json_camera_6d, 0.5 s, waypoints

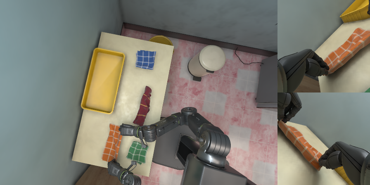R -98 231 935, -37 5 93, -93 -8 -37, 0, tips 12 36 105, 18 40 105, 3 40 106, -11 38 102, -23 40 92. L -148 413 922, -16 3 99, 95 27 15, 0, tips 9 -34 105, 19 -39 104, 3 -44 106, -10 -38 102, -23 -40 92. Base. Camera 995, 0 -8 -100
{"right": {"position": [-0.098, 0.231, 0.935], "rotation": [-0.051, 0.996, -0.079, -0.927, -0.077, -0.368], "gripper": 0.000, "thumb": [0.012, 0.036, 0.105], "index": [0.018, 0.040, 0.105], "middle": [0.003, 0.040, 0.106], "ring": [-0.011, 0.038, 0.102], "little": [-0.023, 0.040, 0.092]}, "left": {"position": [-0.148, 0.413, 0.922], "rotation": [0.263, -0.962, 0.076, 0.951, 0.272, 0.146], "gripper": 0.000, "thumb": [0.009, -0.034, 0.105], "index": [0.019, -0.039, 0.104], "middle": [0.003, -0.044, 0.106], "ring": [-0.010, -0.038, 0.102], "little": [-0.023, -0.040, 0.092]}, "base": [0.000, 0.000, 0.000]}

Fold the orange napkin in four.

{"right": {"position": [-0.077, 0.238, 0.955], "rotation": [-0.051, 0.996, -0.079, -0.928, -0.076, -0.364], "gripper": 0.000, "thumb": [0.016, 0.066, 0.088], "index": [0.015, 0.022, 0.095], "middle": [0.004, 0.030, 0.100], "ring": [-0.011, 0.038, 0.102], "little": [-0.023, 0.040, 0.092]}, "left": {"position": [-0.127, 0.420, 0.941], "rotation": [0.264, -0.961, 0.078, 0.946, 0.274, 0.174], "gripper": 0.000, "thumb": [0.014, -0.052, 0.098], "index": [0.017, -0.032, 0.101], "middle": [0.004, -0.038, 0.103], "ring": [-0.010, -0.038, 0.102], "little": [-0.023, -0.041, 0.092]}, "base": [0.000, 0.000, 0.000]}
